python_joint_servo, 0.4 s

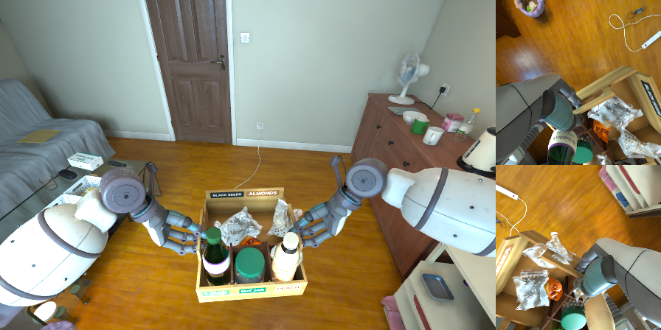R joints 79 51 -80 111 93 -71 132, 574 -64 1003, -21 85 -48, 9 -47 -88, 4, tips 20 52 151, 29 75 154, 5 78 154. L joints 25 49 -14 126 72 -94 145, 519 197 1006, 19 -86 -47, 11 -46 88, 6, tips 22 -49 152, 31 -74 153, 5 -76 153. Torso joints 546. Base. Head 8 36. Camera 147 13 1541, 80 11 -59, 14 -99 0
right.servo_j([1.382, 0.894, -1.391, 1.933, 1.620, -1.247, 2.311])
right.gripper.move(0.004)
right.move_thumb(0.020, 0.052, 0.151)
right.move_index(0.029, 0.075, 0.154)
right.move_middle(0.005, 0.078, 0.154)
left.servo_j([0.429, 0.848, -0.245, 2.204, 1.258, -1.642, 2.536])
left.gripper.move(0.006)
left.move_thumb(0.022, -0.049, 0.152)
left.move_index(0.031, -0.074, 0.153)
left.move_middle(0.005, -0.076, 0.153)
torso.move(0.546)
base.move(0.000, 0.000, 0.000)
head.move(0.141, 0.627)

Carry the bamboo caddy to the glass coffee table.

right.servo_j([1.383, 0.903, -1.386, 1.931, 1.635, -1.250, 2.306])
right.gripper.move(0.000)
right.move_thumb(0.027, 0.078, 0.139)
right.move_index(0.029, 0.054, 0.145)
right.move_middle(0.005, 0.065, 0.149)
left.servo_j([0.421, 0.855, -0.232, 2.208, 1.268, -1.640, 2.538])
left.gripper.move(0.000)
left.move_thumb(0.027, -0.073, 0.143)
left.move_index(0.030, -0.054, 0.145)
left.move_middle(0.005, -0.064, 0.148)
torso.move(0.547)
base.move(0.003, 0.002, 0.026)
